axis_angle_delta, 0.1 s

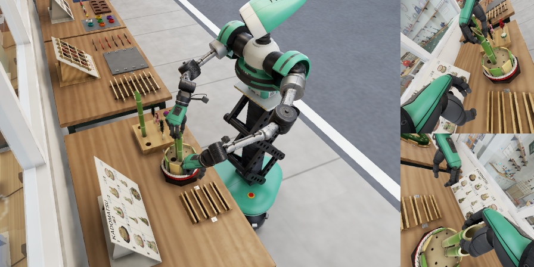R 567 82 266, 0 1 -100, 90 43 0, 19, tips 15 28 124, 23 61 126, 6 63 125, -10 43 56, -22 42 51. L 630 296 241, 2 -1 -100, -41 91 -2, 37, tips 15 -21 124, 24 -73 125, 7 -72 125, -10 -40 66, -21 -39 60. Base. Camera 1095 1007 1241, -42 -61 -67, -82 57 0

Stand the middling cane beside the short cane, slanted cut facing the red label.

right position: 0.0 0.0 -0.1; rotation: -0.24 0.96 0.15 0.1; gripper: 2.0; thumb: 0.0 -0.1 0.0; index: 0.0 0.1 0.0; middle: 0.0 0.1 0.0; ring: 0.0 0.0 0.0; little: 0.1 -0.1 0.1
left position: 0.0 0.0 0.0; gripper: 3.7; index: 0.0 0.1 0.0; ring: -0.1 0.0 -0.1; little: 0.0 0.0 0.0
base: 0.0 0.0 0.0
